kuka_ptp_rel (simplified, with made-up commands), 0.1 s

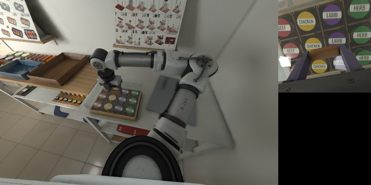R joints 38 107 -80 124 102 -90 96, 608 172 122, 14 -3 -99, -13 -99 1, 60. Torso joints 607. Base. Camera 248 5 535, 65 4 -76, 6 -100 0

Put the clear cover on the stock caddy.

PTP_REL {A1 -0.30, A2 0.11, A3 -0.29, A4 0.19, A5 -0.34, A6 0.03, A7 0.43}
GRIP(45.3)
